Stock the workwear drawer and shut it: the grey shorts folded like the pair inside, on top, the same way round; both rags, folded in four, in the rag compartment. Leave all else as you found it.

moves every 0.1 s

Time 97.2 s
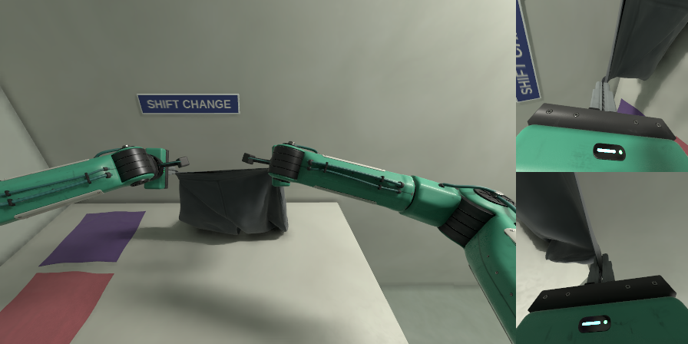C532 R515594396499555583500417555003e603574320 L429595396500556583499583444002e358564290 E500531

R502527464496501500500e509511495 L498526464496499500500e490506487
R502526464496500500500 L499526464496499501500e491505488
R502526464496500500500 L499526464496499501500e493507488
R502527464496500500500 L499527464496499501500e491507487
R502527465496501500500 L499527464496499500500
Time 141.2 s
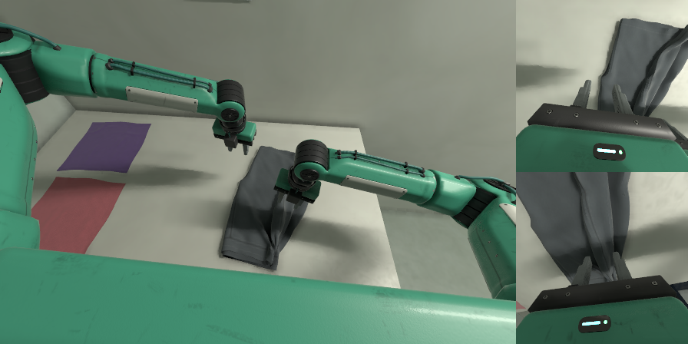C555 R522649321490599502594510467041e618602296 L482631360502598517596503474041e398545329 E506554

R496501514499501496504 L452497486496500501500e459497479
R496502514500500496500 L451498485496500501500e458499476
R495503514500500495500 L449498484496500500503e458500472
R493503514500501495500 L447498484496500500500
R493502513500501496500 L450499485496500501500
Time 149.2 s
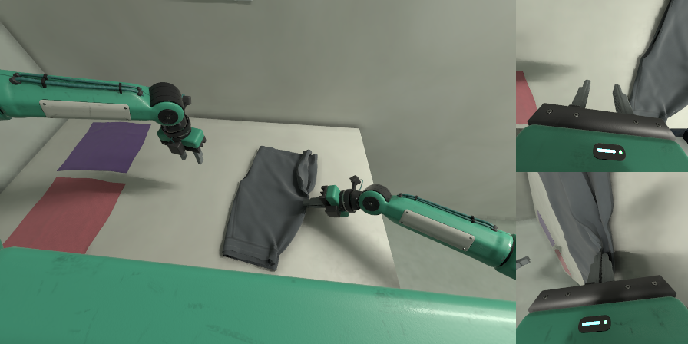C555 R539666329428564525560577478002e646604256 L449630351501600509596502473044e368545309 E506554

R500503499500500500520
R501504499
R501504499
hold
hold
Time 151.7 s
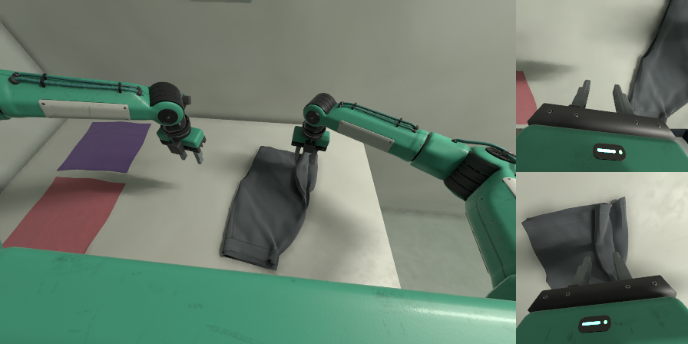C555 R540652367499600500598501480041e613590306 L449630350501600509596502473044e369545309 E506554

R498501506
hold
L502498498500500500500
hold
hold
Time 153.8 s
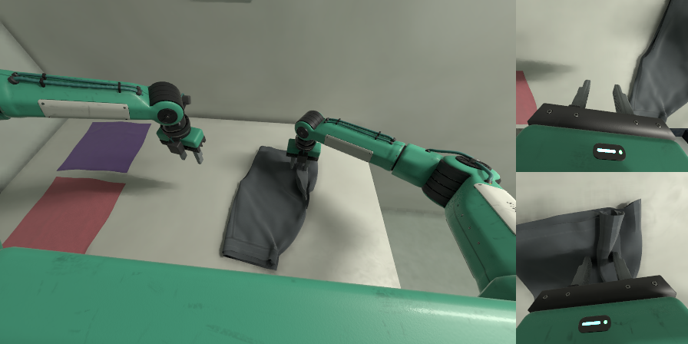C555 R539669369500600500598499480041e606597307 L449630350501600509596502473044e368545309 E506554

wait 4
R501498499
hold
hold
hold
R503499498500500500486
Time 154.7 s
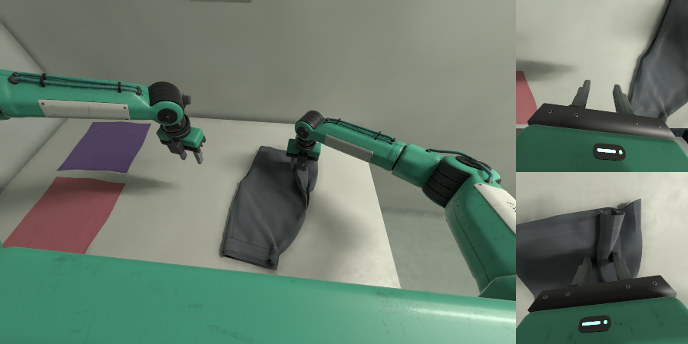C555 R539669369500600500598499480041e606597307 L449630350501600509596502473044e368545309 E506554

R505499498500500500473
R506499497e503497500
R506499497500500500492
R506499498500500500493
R505499498
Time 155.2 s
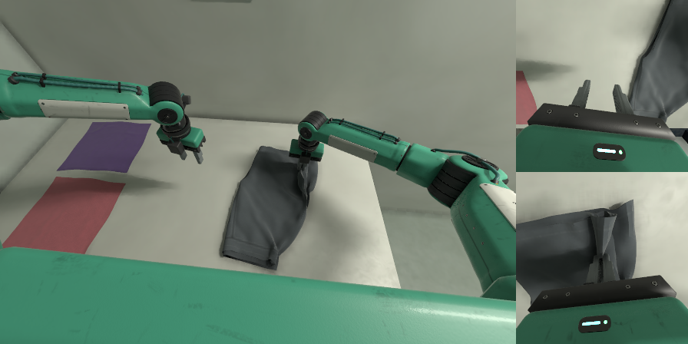C555 R542669368501600500598499480005e609596306 L449630350501600509596502473044e368545309 E506554

R504499498500500500495
hold
hold
hold
R500498499501500501500
R502492499502500507500
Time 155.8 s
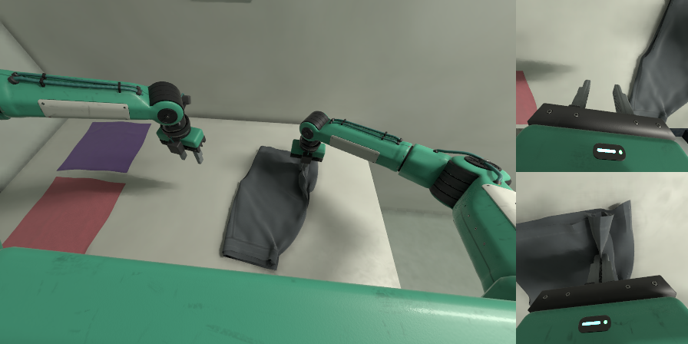C555 R542669368500600500598500480003e610596305 L449630350501600509596502473044e368545309 E506554

R505486498503500514500
R507485498504500517500
R506488498504500517500
R506493498504500518500
R507497498504500518500
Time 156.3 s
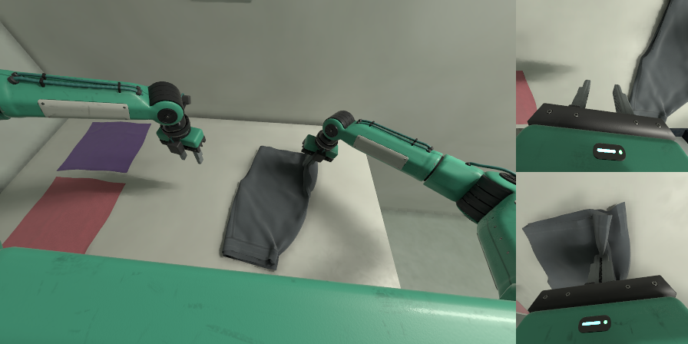C555 R545663368471596506594529481003e622598295 L449630350501600509596502473044e368545309 E506554

R508499498504500518500
R509499497504500517500
R509499497504500517500e513509479
R508499498504500517500e510510481
R507501498503500516500e506512483
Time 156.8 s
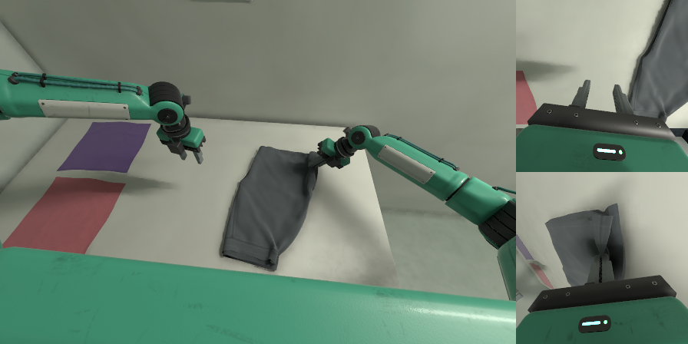C555 R549663367443581512579559484003e631604283 L449630351501600509596502473044e368545309 E506554

R506503498503500514500
R506505498503500513500
R506506498503500513500
R505508498503500513500
R504508498503500512500
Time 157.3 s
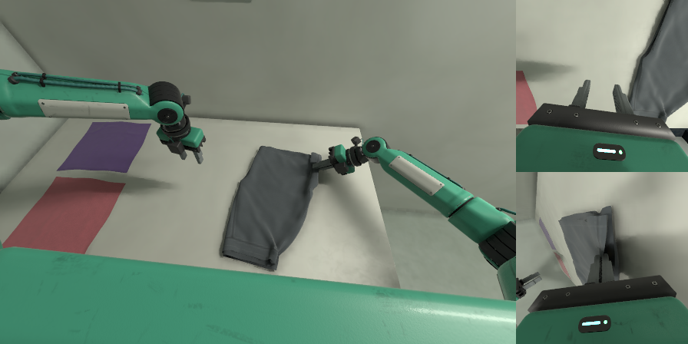C555 R552666366424563516562577487003e631612274 L449630351501600509596502473044e368545309 E506554

R502505499502500507500
hold
hold
hold
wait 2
R499499499
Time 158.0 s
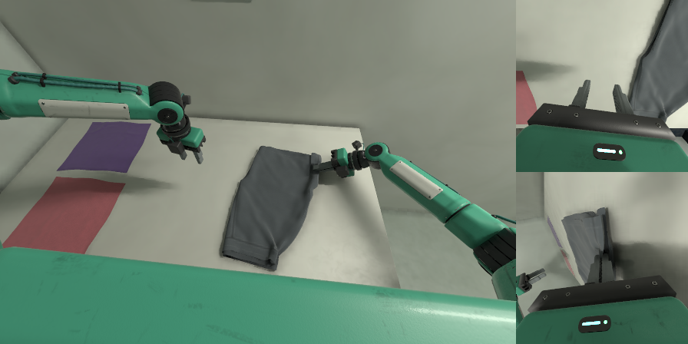C555 R553667366420558517557581488003e630614273 L449630351501600509596502473044e368545309 E506554

hold
hold
hold
R500499499500500501519
hold
hold
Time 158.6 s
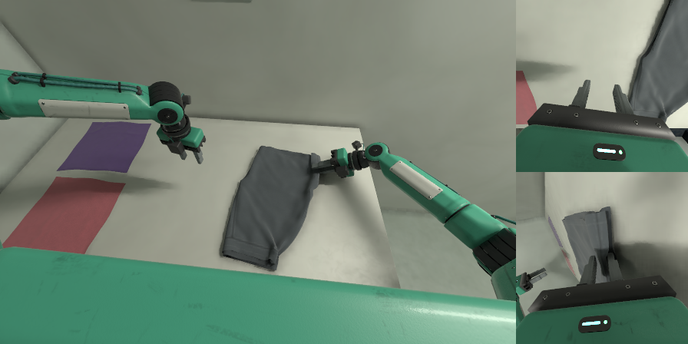C555 R553667366420558516556582488021e630614273 L449630351501600509596502473044e368545309 E506554

hold
hold
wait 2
R509496496500500498500 L506500502499505500503
R517493494499500496503 L513500506498510501500
R520491495499500496503 L516500508498511501500
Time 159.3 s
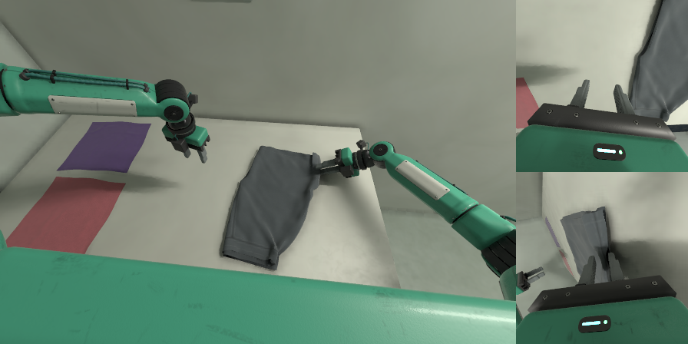C555 R557666365422561516559580488025e633613271 L453630353501600507593502464047e371545312 E506554

R517491496499500497500 L517501509499511501500e519498516
R513490497499500496500 L517502509499512501500e520498516
R508489498500499495504 L517502510499512501505e521499516
R504488499502495493500 L518503512498513500500
R501486500504491490504 L520503513497515500500
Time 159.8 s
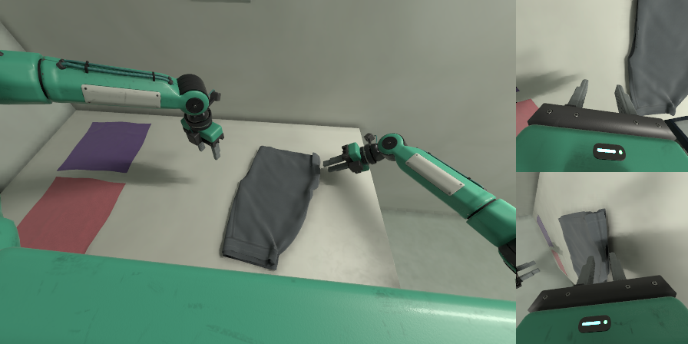C555 R562660364428568513568573492033e637607271 L462632359501600503583501444052e381545320 E506554

R498483503505488488500 L522505514497516500500
R497481505505488487504 L522506515498516500504
R496480506505488487500 L523508516498516500500
R496481507505488487504e494483522 L524508517498516500500
R495482508505488488500e492483524 L523509517498516500500
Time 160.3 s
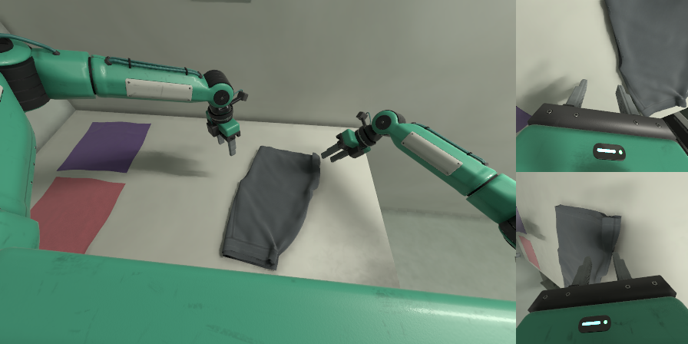C555 R561651368444582506582555515041e635599281 L475636368500600498562498421056e395549328 E506554

R495484509505488488503 L522508516498516500504
R495489509505488487500 L521508515498516500500
R495492508505488488504 L520508514498516499500
R495496506504486491500 L519508513498514499500e527510509
R494498505502484493503 L518507512498511499503e527507508
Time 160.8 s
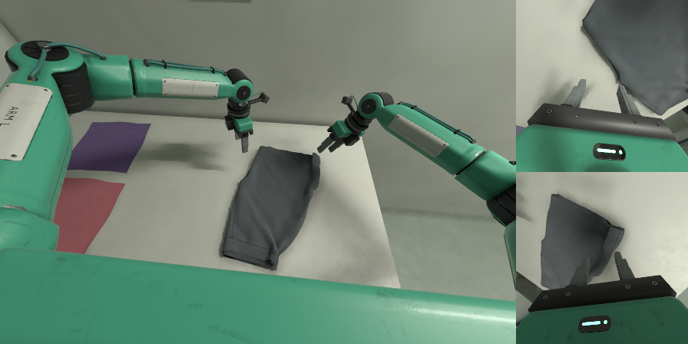C555 R559647372460592502584536540051e630593291 L486641376500600493537494407063e409555334 E506554

R494500505501483494500 L518507511499510499500e525509507
R494500505501483495503 L517508511499511499500
R494501505501484495500 L516507511499511499500
R494499506501484494504 L515506511499511500500
R493500505501483494500 L515507510499511500500
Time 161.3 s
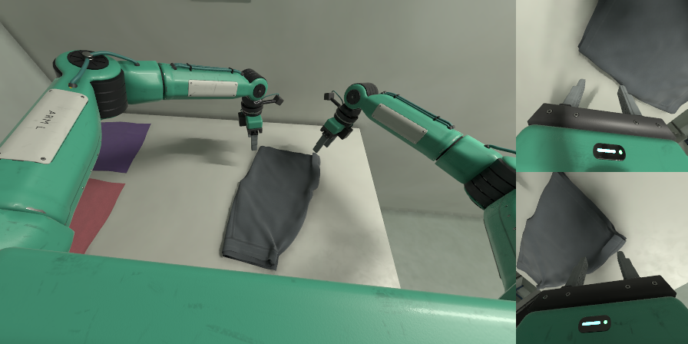C555 R555648376470595492571527565058e621590300 L496645383499600490517491402063e422560337 E506554

R493501505501483495503 L515506510498510499504
R493502505501484495500 L515507510498510499500
R493502506501484494503 L514507510499511499505
R493503506501484494500 L513507509499511499500
R493504505501483495504 L512507508499510499500
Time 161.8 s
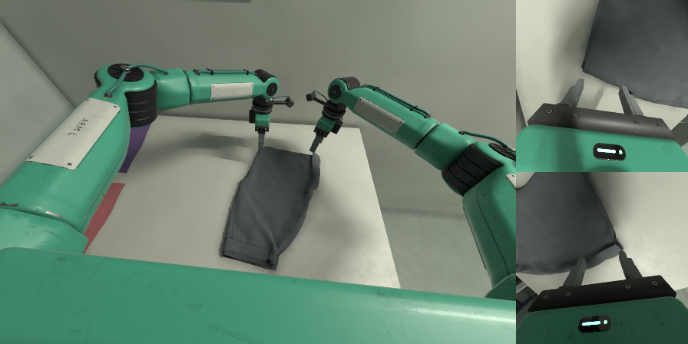C555 R552650379483598486549521585068e612588307 L503650388498599487497487401068e435566337 E506554

R492505506501483495500 L513506508499510499500
R492505506501484494503 L512506507499511499500
R492506506501484494500 L511507507499511500500
R492506505501485495500 L509506506499510500503
R495504503501490497500 L506503502499506499500
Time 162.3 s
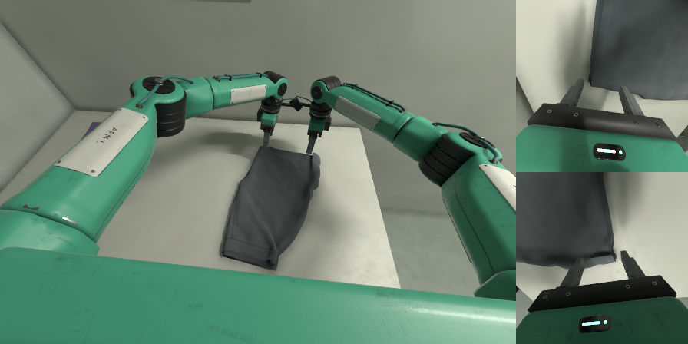C555 R548653383496599484524516596071e601587313 L510653392497599484478484404071e448572336 E506554

L501500500
hold
hold
hold
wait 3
L498499498
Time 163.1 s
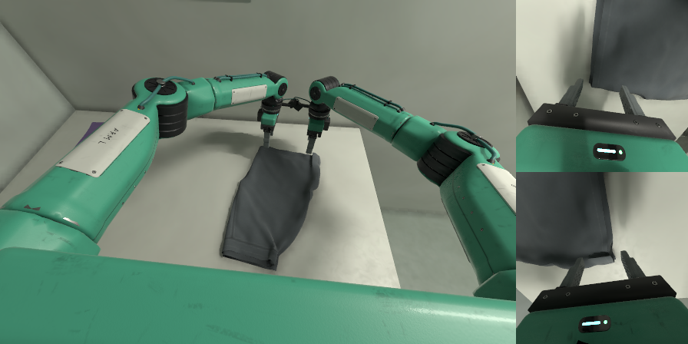C555 R548653383497599485523516596071e600587314 L510654393497599484478484404071e449572336 E506554

hold
hold
hold
R498512498500500500497e493503502 L499511498501500500497
R496525498501500500500 L500522498
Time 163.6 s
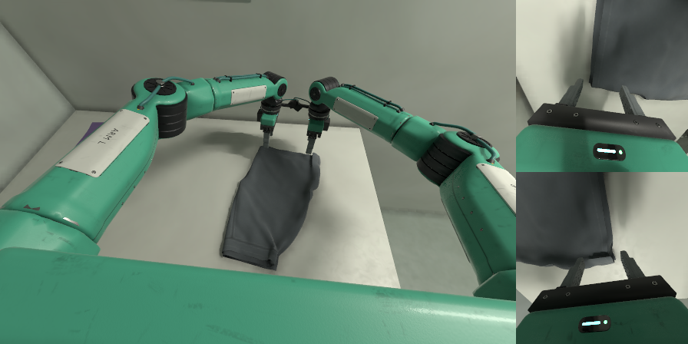C555 R548655383497599485523516596068e600587314 L509655393497599485478485404068e449573336 E506554

R495529498 L500526498
R496525498501500500496 L499523499501500500496e514514495
R497520498 L499519498
R498515498501500500500 L500513498502501500500
R499511498 L499509499
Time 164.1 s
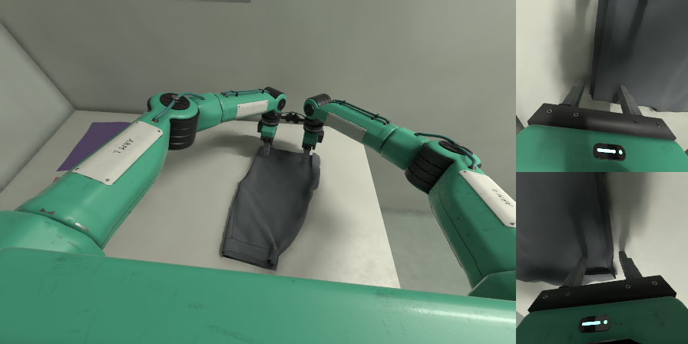C555 R546669383497599486523515596064e596593313 L510668392497599486477486404064e453580334 E506554

R499507498 L499507499
R499505499 L499505499
R500505499 L499504498
R500503499 L499503498
R500502499
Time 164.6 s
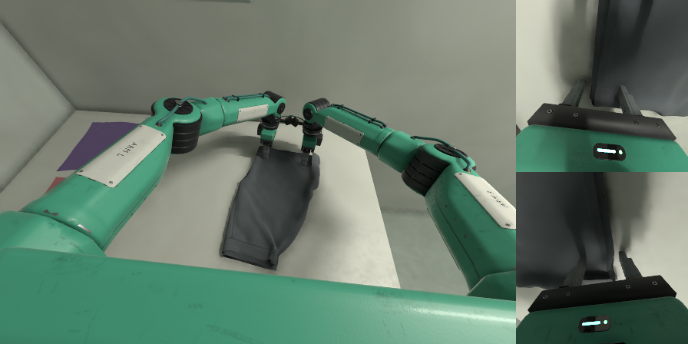C555 R546672383497599486523514596064e595595313 L510671393497599487477487404064e454582334 E506554

L499502498
hold
hold
R499501495498500501485 L499501494497500501484
R498501491496500501469 L498501490495500501468
R497501488494500501500 L497501488494500501500
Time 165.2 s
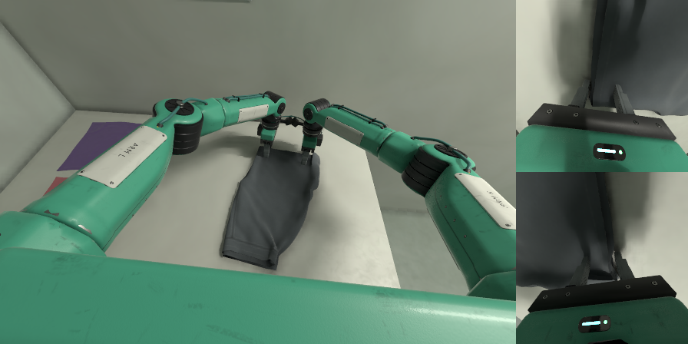C555 R546672382496599484523516596036e595595312 L509671391496599484478484404035e455582333 E506554

R496500487494500502490 L496500487494500502490
R497501488494500502490 L496501487494500502490
R497501490494500501490 L497501489494500502490
R498502493496500501490 L498501492496500501490
R499501496498500501491 L499501495498500500493
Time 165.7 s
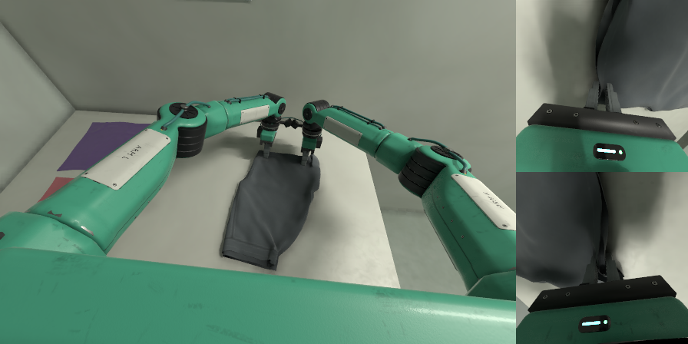C555 R545672378494597476522525594015e594596313 L508671388494597476478475406013e457584333 E506554

R499501497499500500495
hold
hold
R500501499500500500497
R500501499500500500494 L499500497500500500495
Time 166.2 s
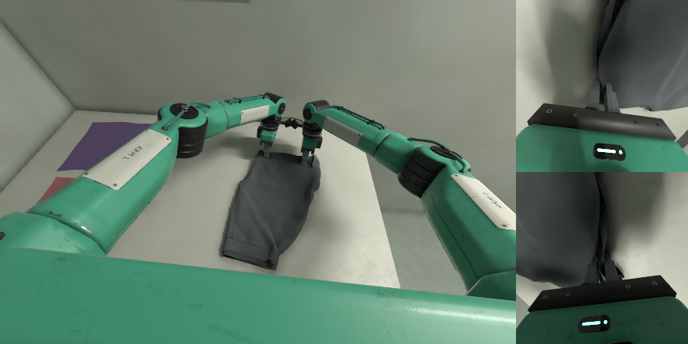C555 R545672377494596474522526594010e594596313 L509671387494597475478474406007e457584333 E506554

R500501499500500500494 L499500497500500500495
R499502499501500500495 L498503498
hold
hold
hold
hold
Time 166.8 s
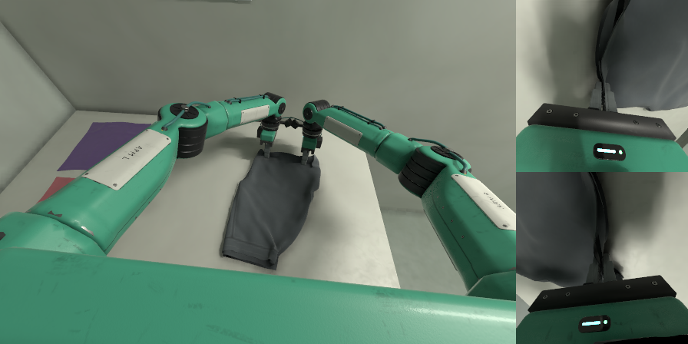C555 R545672377494597475522526594006e594596313 L509671387494597475478474406004e457584333 E506554

R500494499502500499500 L498493498503500500500
R499485497505500498500 L498485496505500499500
R499479496506500498500e516489498 L498479495506500498500e475480509
R499477494506499498500 L499478493506500498500e478480507
R499479493506499499500 L499479492506499499500e481482505
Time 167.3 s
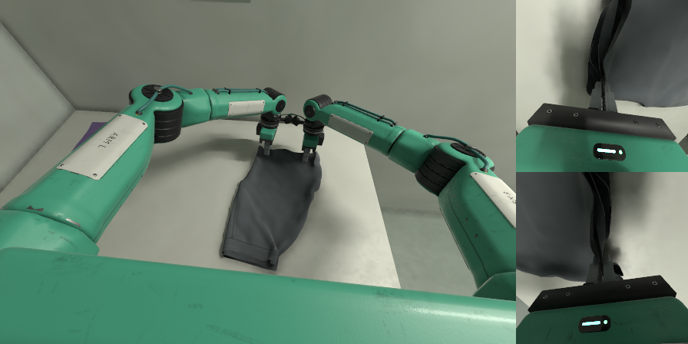C555 R545663375497599483522517596006e601592311 L508662385496599484478483404004e446576336 E506554

R498481493506500499500 L498481492505499499500
R498482493505500499500 L498481492505500498500
R498483492505500499500 L498483491505500498500
R498484490506500499500 L497484490505500499500
R499485490506500499500 L497485490505500499500
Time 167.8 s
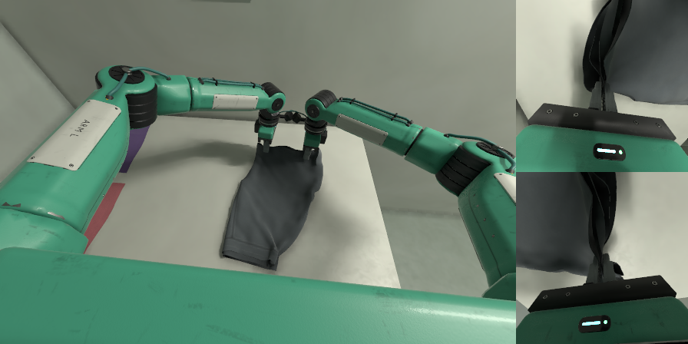C555 R544655371499600494522506597006e609589308 L508653380498600494478493403004e435567337 E506554

R499490493 L498490492503500499500
hold
hold
hold
hold
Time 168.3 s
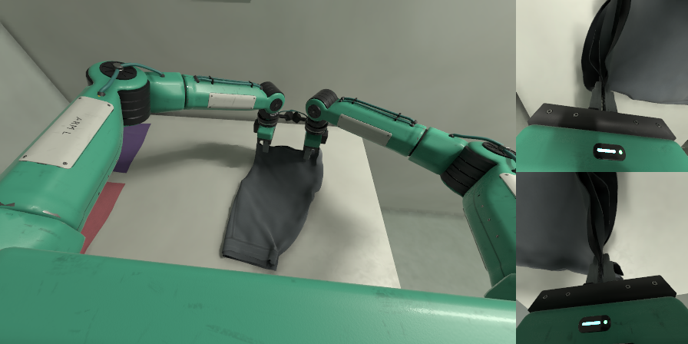C555 R544653370499600495522505597006e611588308 L507652379499600495478495403004e432565337 E506554

hold
R498491492503500499500 L498490491503500500500
R497483485506500498500 L496481483506499499500e485481500
R496480480508499498500 L495478479508499498500
R496482479507499498500 L495480478508500498500
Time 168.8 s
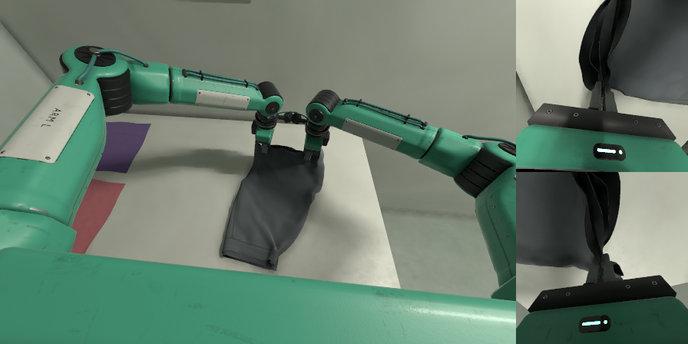C555 R542647364501600505521495598006e615586306 L506645373501600504479505402004e426558337 E506554

R496485480507500498500 L496484478507500499500
R496487481507500498500e509494496 L496486478506500499500
R496489479507499499500e508494496 L495488476506500498500
R495490477507499499500 L495489475507500498500
R495491476507500498500 L495490473507499499500
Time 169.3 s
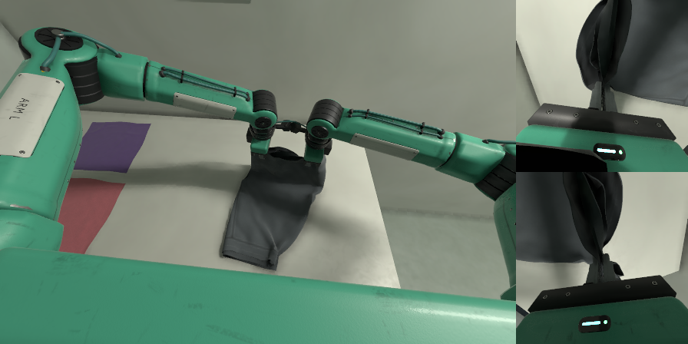C555 R540641353504598518520482596006e622583302 L504638360504598518479518404004e417550336 E506554

R495492475506500498500 L495492473507499499500e494490498
R495494475506500498500 L494494473507500498500e492491497
R495496476507500498500 L494496473507500498500e493495498
R495498476507499498500 L495498473506500499500e496498499
R495499476507499499500 L495499473506500499500
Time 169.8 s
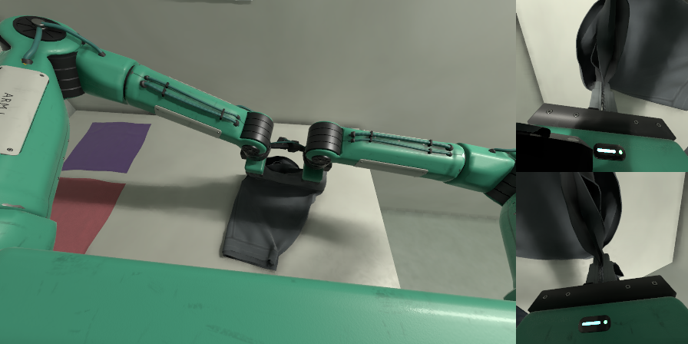C555 R538639340507595530519469593006e624584300 L501636346506595530481531407004e413546335 E506554

R496503475507500499500 L495502473507500499500
R495502475507500498500 L495503474507500498500
R495504475506500498500 L494505474507500498500
R495505477507500498500 L494506474507499499500
R496507478507500498500 L496506476507499499500
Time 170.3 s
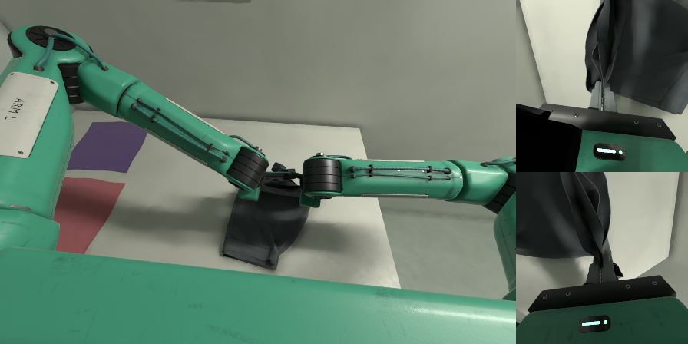C555 R536641328509590543518457588006e624589299 L499639333508590543482543412004e414550335 E506554

R496507479507500498500 L496508477507500498500e508510503
R496510480507500498500 L496511478507500498500e510514503
R496512481507499498500 L496513479507500499500
R496515482507499498500 L496515480507500499500
R497515483507500498500 L496516481507500498500
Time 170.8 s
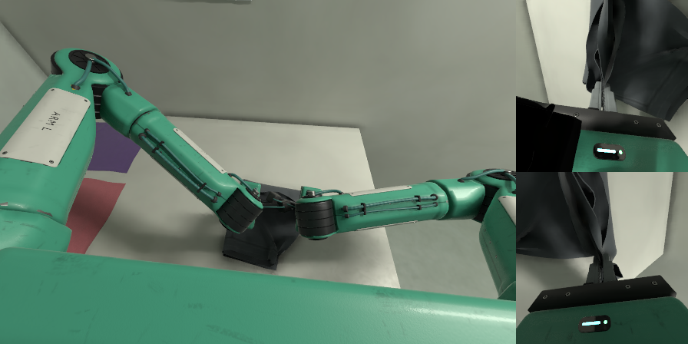C555 R534648318511583554515445582006e620596298 L497646322511583554484555418004e420559337 E506554

R497518483508500498500 L496518481508500498500
R497520484508500498500e491516498 L497521482508500498500
R498522486508500498500e490516498 L497523485508499498500
R498522490508500498500 L497523488508499498500
R498521492507499498500 L498521491507500499500
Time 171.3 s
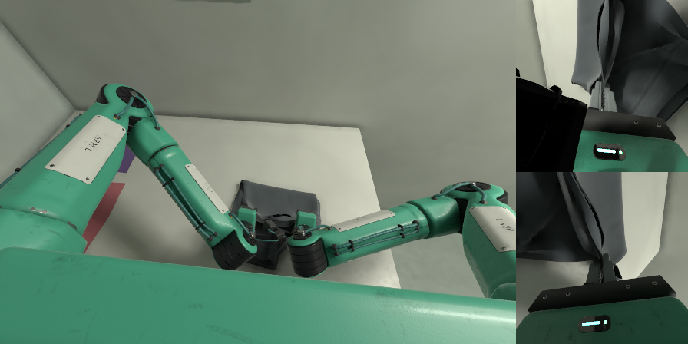C555 R533659311514574566513433573006e615606297 L495658314513574566487567427004e427576336 E506554

R499518494506499498500 L499520494507500499500e505527495
R499516496506500499500 L499518496506500498500e497530491
R499514498505500499500 L499515497505500499500e490530490
R499509499503500499500 L499509499503500499500e492518493
Le496506497
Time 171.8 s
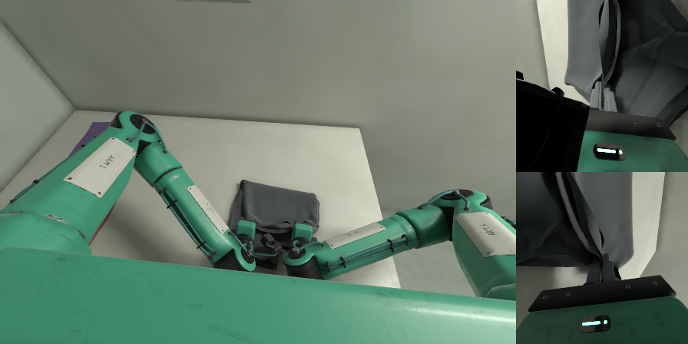C555 R533667310515568572511427567006e612611295 L495666313515568572488573433004e427590332 E506554

hold
hold
R500499499
R500499499501500500500
hold
hold
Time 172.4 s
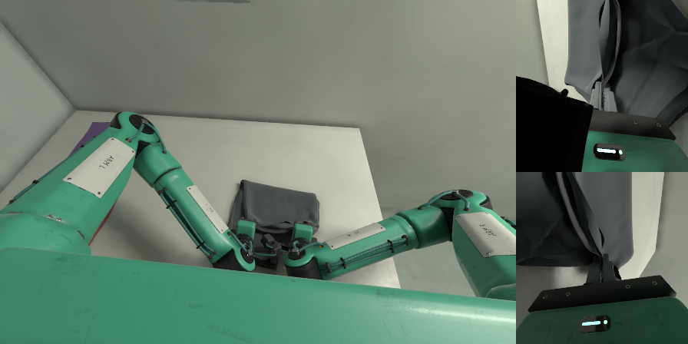C555 R533667310515568572511427567006e612611295 L495666313515568572488573433004e426590332 E506554

R500500499500500500521 L500500500501500500521
hold
hold
hold
hold
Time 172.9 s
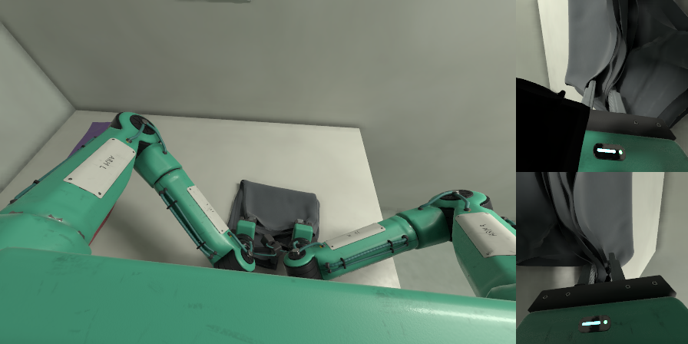C555 R533667310515568572511427567027e612611295 L495666313515568572488574433025e426590332 E506554

hold
hold
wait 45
R497498487498500500500 L498498488497500501500e492508496
R495497476496500501500 L496497478495500501500e487518491
R495494473495500501500 L494495476495500501500e490515492
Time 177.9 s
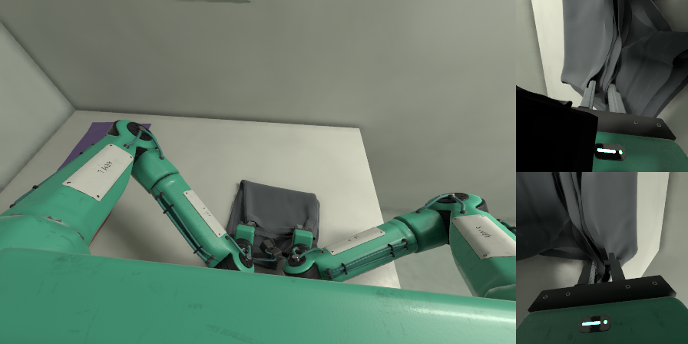C555 R531666303514571569512430570027e611613294 L494665308514571569488570430025e424594330 E506554

R495492477495500501503 L495493481495500501500
R497490484494500501503 L497492487495500501500
R499489490494500501504 L497490491495500501508
R500483496491500502500 L497484496492500502500
R500477499488500503505e509485505 L497478500488500503505
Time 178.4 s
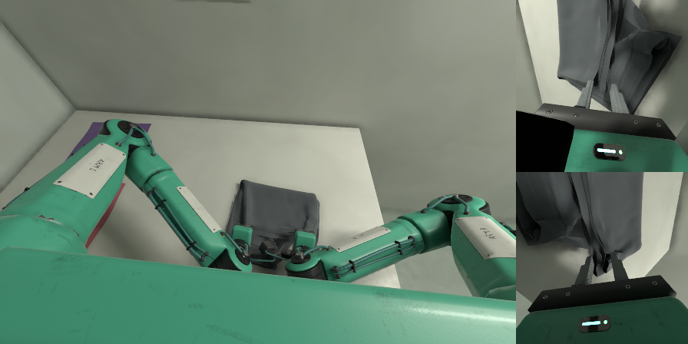C555 R530659298512580558514440579039e611613293 L492659303512580559486560421038e420594330 E506554

R501470502487500503500 L497471503486500503500
R503467505487500502505 L497468505486500503506e480463507
R503472506487500502500 L498472507487500503500
R504479508487500503506 L499478508487500503506
R504487510489501503500 L500487511489500502500
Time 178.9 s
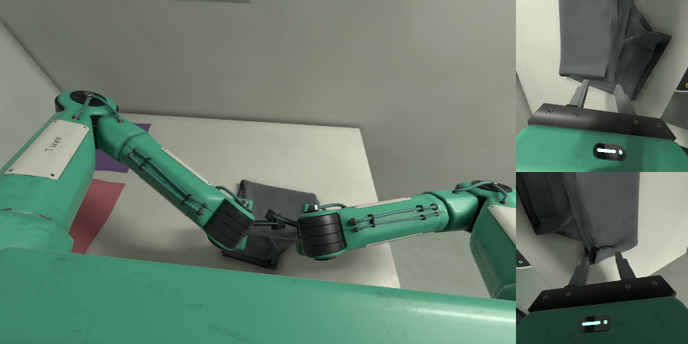C555 R532645301508593537516462591050e618603296 L491645307507593537483538409050e411577333 E506554

R504494513491501502505 L500494514491500501505
R504497516492500502500 L500498517492500502500
R505498519492500502506 L500499521492500502506
R505498522492500502500 L501498524492500502500
R505498525492501502505 L501498527492501502505
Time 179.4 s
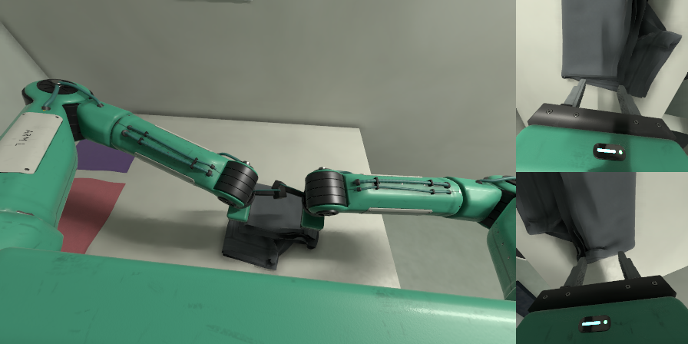C555 R535644312505598522518478596066e624597294 L492644318504598522482522404066e403570331 E506554

R505498528492501502500 L502498531492501501500
R506498530492500502506 L502499534492500501506
R507498532492500501500 L503499537492500502500e500493501
R507498535492500502505 L503499539492500502505e506492503
R506499537492501502500 L504499542492500502500
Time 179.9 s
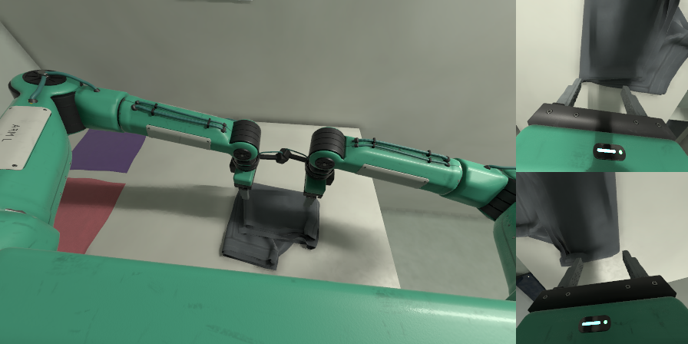C555 R538644330501600506519494598077e625592296 L493644338501600506481506402077e402565332 E506554

R506499536493501502500 L504499541493500501500
R504498523496500501500 L502498526496501501500
hold
L500498498500500500500
hold
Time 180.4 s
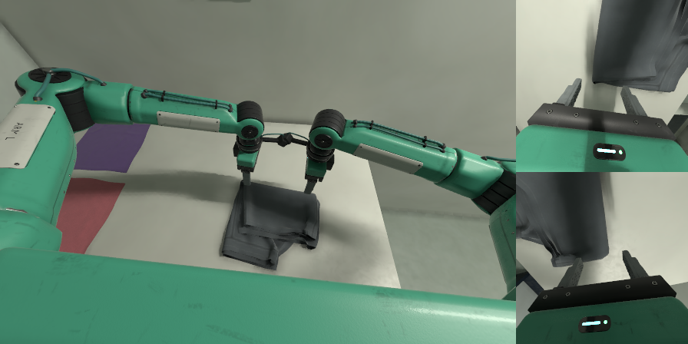C555 R539643338500600500520500598077e623591298 L494643347500600500480500402077e405565332 E506554

hold
hold
hold
R498517497495501501497 L501516500495501501497
R497534495489502503495e492514499 L503532502489502502495
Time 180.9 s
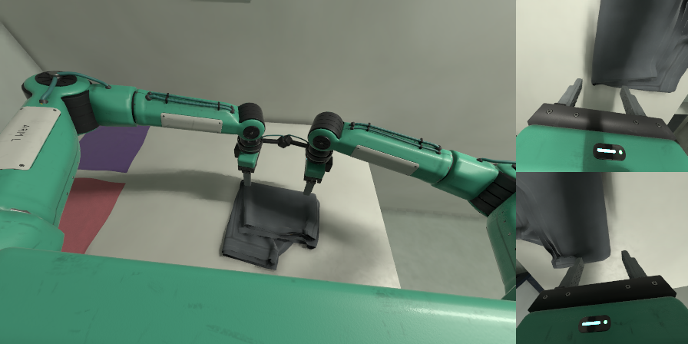C555 R539648337499600495521505598071e623592298 L494648348499600495479494402072e406567333 E506554

R498538496486503503500 L503537502487502503500
R498532497487503503500 L502532501488502503500
R498527496492501502500 L500527498492501502500
R499522498498500501500 L500522498
R499518499 L499518499e504508499
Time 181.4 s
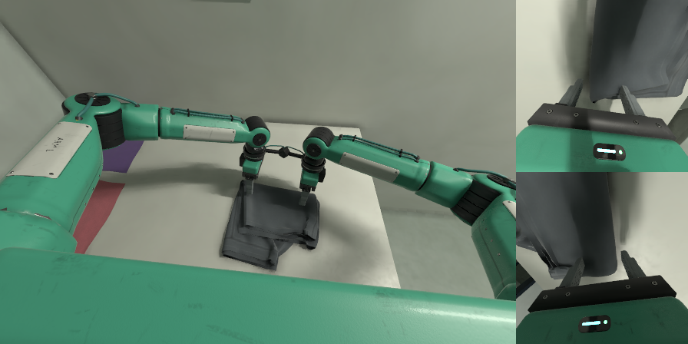C555 R538664336495598480523521595072e619600297 L495664348495598480477479405072e414578333 E506554

R500515499 L499515499
R500512499 L500511499
R500509499 L500509499
R500506499 L500506499
R500504499 L500504499
